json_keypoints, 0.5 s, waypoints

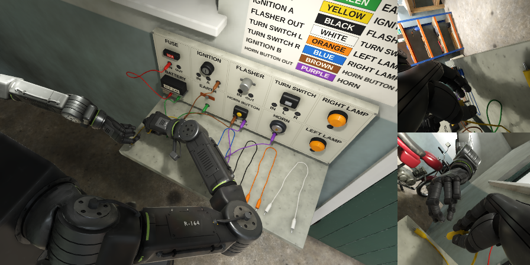R 428 -34 128, 11 52 -84, -9 85 52, 4, tips 13 28 104, 20 43 106, 6 46 105, -9 36 47, -18 35 43. L 405 20 103, 73 -37 -57, 55 82 18, 21, tips 13 -23 104, 20 -56 105, 5 -56 105, -9 -34 55, -18 -33 50. Base. Camera 85 -420 868, 47 27 -84, 48 -88 -1
{"right": {"points": [415.4, -97.2, 229.0, 429.4, -44.5, 121.5, 427.3, -24.1, 133.9], "thumb": [12.5, 27.8, 104.5], "index": [20.0, 43.0, 105.7], "middle": [5.6, 45.8, 105.1], "ring": [-8.9, 35.6, 47.2], "little": [-18.4, 35.4, 43.0]}, "left": {"points": [316.5, 64.6, 170.6, 415.9, 36.5, 106.3, 393.3, 3.0, 99.1], "thumb": [12.6, -22.6, 104.1], "index": [20.4, -56.2, 105.2], "middle": [5.1, -56.2, 105.2], "ring": [-8.5, -34.0, 55.4], "little": [-18.0, -33.1, 50.2]}, "base": [0.0, 0.0, 0.000]}

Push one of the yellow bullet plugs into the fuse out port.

{"right": {"points": [417.5, -110.9, 233.9, 430.0, -58.1, 126.4, 428.3, -40.9, 136.5], "thumb": [15.2, 39.3, 100.9], "index": [19.0, 40.0, 103.7], "middle": [5.3, 42.1, 103.3], "ring": [-8.6, 35.3, 47.4], "little": [-18.1, 35.5, 43.0]}, "left": {"points": [348.8, 54.7, 190.0, 409.0, 60.8, 84.3, 398.9, 20.7, 84.4], "thumb": [12.7, -22.3, 104.4], "index": [20.4, -56.8, 105.2], "middle": [5.4, -56.5, 104.7], "ring": [-8.6, -33.9, 55.1], "little": [-17.8, -33.2, 50.3]}}
